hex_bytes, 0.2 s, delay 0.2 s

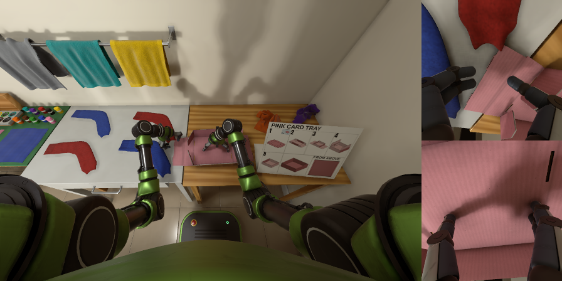R 33 753 418, 1 100 1, 100 -1 2, 126, tips 0 -75 146, 12 74 147, -12 74 146. L -226 736 449, 15 99 8, 87 -17 47, 49, tips 0 34 131, 12 -33 132, -12 -32 132. Base. Head 0 57. Camera 770, 0 84 54, 100 0 0

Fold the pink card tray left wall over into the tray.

8008008008008008001258008008008008008008008008007D97E5860800800800B6B8007F67F48008127F38008177F3800800800800800
